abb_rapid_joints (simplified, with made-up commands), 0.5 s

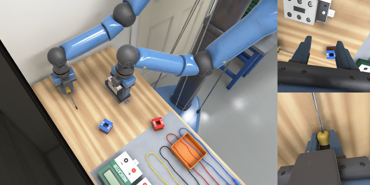R joints 9 37 46 2 -81 -85, 638 -300 37, 4 2 -100, 97 -24 3, 27. L joints -34 25 87 4 -108 33, 500 -81 157, 3 -9 -100, 4 99 -9, 54. Torso joints 794. Base. Camera 835 269 911, -43 -32 -85, -71 70 9
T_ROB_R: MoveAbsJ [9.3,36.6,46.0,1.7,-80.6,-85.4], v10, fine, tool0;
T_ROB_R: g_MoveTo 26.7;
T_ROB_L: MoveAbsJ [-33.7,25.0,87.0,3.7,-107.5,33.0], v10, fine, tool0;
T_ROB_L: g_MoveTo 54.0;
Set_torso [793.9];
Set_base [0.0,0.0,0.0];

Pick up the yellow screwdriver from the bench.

T_ROB_R: MoveAbsJ [11.2,26.8,76.0,11.4,-89.1,-34.0], v300, fine, tool0;
T_ROB_R: g_MoveTo 0.4;
T_ROB_L: MoveAbsJ [-25.6,23.7,93.6,23.0,-93.3,18.9], v200, fine, tool0;
Set_base [-0.1,0.0,0.0];
